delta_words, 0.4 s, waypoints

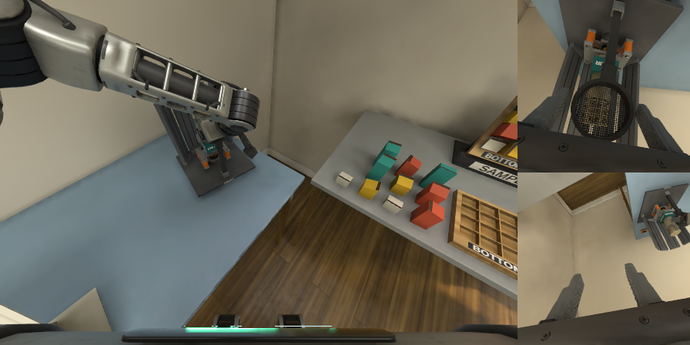R 407 4 420, -46 71 53, -76 -1 -64, 59. L -124 312 416, -45 67 60, -81 -2 -59, 94. Base. Head 0 50. Camera 537, 0 77 64, 100 0 0

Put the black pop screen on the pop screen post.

R right 0 tipaway 0 L right 14 up 34 near 14 tipaway 0 B500500500
